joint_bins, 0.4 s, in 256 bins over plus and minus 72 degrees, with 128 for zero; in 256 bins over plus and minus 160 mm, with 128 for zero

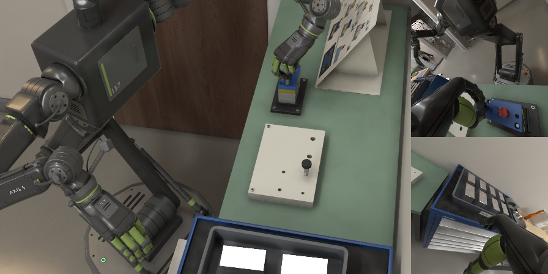R joints 13 83 9 125 76 -82 34, 401 -374 204, 0 0 -100, 100 0 0, 96, tips 15 -12 123, 21 106 124, 4 106 125, -13 107 122, -28 104 102. L joints 110 62 -116 87 136 -89 -102, 410 320 132, 1 0 -100, 51 86 0, 16, tips 15 -32 123, 24 -61 125, 6 -64 125, -11 -43 56, -22 -42 51. Torso joints 418. Base. Camera 1031 -797 1302, -44 51 -74, 82 56 -10

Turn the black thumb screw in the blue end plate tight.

128 128 129 128 128 128 128 255 128 128 128 128 128 128 128 128 128 128 128 128 128 128 128 123 109 132 123 111 96 70 3 128 128 128 128 128 128 128 128 128 128 128 128 128 128 128 128 128 128 128
